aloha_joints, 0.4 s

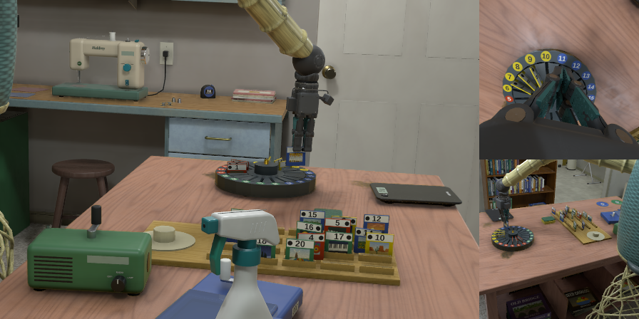R joints 103 -15 3 52 2 -52 27, 947 14 878, -2 1 -100, -23 -97 0, 2. Torso joints 760. Base. Camera -16 -1784 1271, 39 90 -21, 92 -39 4
[1.795, -0.260, 0.045, 0.900, 0.030, -0.901, 0.479, 0.02, 0.760, 0.000, 0.000, 0.000]

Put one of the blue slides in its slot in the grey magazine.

[1.760, -0.253, 0.046, 0.851, 0.030, -0.940, 0.473, 0.00, 0.760, 0.000, 0.000, 0.000]
